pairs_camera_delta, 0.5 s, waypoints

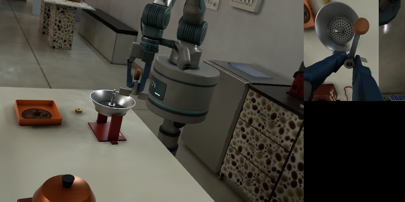R -45 -48 1100, -24 93 27, 97 22 11, 23. Camera 580, 22 -91 -35

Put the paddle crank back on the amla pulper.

position x=-66 y=-42 z=+43 rotation rx=+10.2 ry=-21.0 rz=-8.2 grip=-23
